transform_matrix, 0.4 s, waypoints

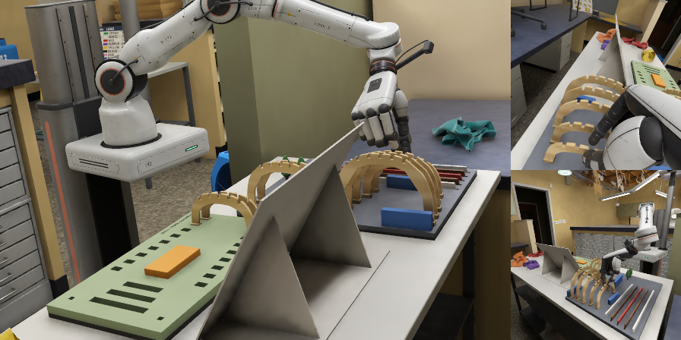R 793 210 123, 34 1 -94, 6 -100 1, 0, tips 21 51 177, 23 82 179, 9 62 105, -14 57 94, -30 55 85. Base. Camera 1503 -1082 575, -64 70 -31, 76 65 -10
matrix: 0.938 0.058 0.341 0.793 0.058 -0.998 0.011 0.210 0.341 0.010 -0.940 0.123; gripper: 0.000; thumb: 0.021 0.051 0.177; index: 0.023 0.082 0.179; middle: 0.009 0.062 0.105; ring: -0.014 0.057 0.094; little: -0.030 0.055 0.085
base: 0.000 0.000 0.000

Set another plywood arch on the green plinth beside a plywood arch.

matrix: 0.939 0.066 0.339 0.793 0.067 -0.998 0.008 0.210 0.339 0.016 -0.941 0.115; thumb: 0.021 0.052 0.176; index: 0.023 0.081 0.179; middle: 0.008 0.062 0.104; little: -0.031 0.056 0.084
